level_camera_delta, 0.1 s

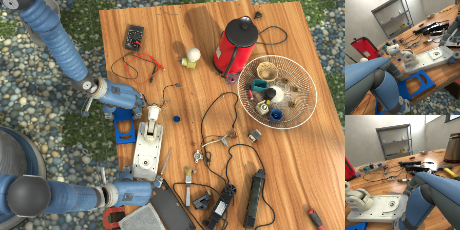R 60 1718 438, 19 77 61, 95 0 -30, 67, tips 27 12 198, 26 138 200, 11 72 101, -18 69 90. L -37 1723 696, 3 100 -7, -99 2 -14, 77, tips 26 -24 198, 37 -127 200, 7 -127 199, -22 -126 194. Camera 1749, 10 92 38, 99 -10 0

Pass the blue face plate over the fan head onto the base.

R500500500500500500485t500516500i501485500m500500501r500499501 L501492505497500500485t500485498i500507499m500505499r500502500
